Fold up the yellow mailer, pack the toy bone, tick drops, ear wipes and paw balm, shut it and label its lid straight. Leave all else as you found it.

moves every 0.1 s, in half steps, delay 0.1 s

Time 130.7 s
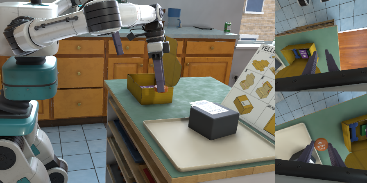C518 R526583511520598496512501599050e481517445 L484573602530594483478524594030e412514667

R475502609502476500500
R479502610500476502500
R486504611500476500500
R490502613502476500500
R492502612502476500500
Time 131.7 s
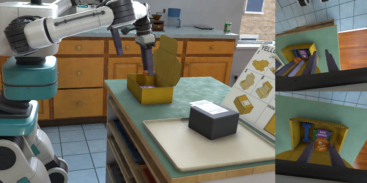C518 R518585567519598505470501595050e488517490 L484573602530594483478524594030e412514667

hold
hold
hold
R500528498
R500556498
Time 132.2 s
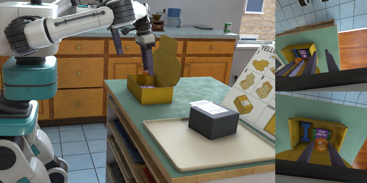C518 R518585568520598506470500595050e489517490 L484573602530594483478524594030e412514667

R500562498500498500500
R500550500
R500538500
R498526500
R498514500
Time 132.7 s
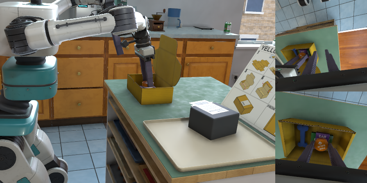C518 R518599567520598506469500595050e490523490 L484573602530594483478524594030e412514667

hold
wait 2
R502502500500500500510
hold
R500502500500500500513
hold
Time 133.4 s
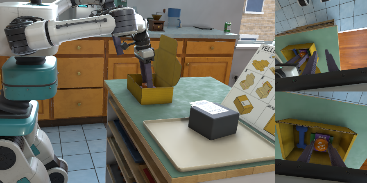C518 R518600567520598506469500595052e490524490 L484573602530594483478524594030e412514667

R502480500
R502446500
R505426491500498502507 L506498497502502502509
R509428478499494504500 L520498495505506505500
R520440455497488507516 L539498490508512511529
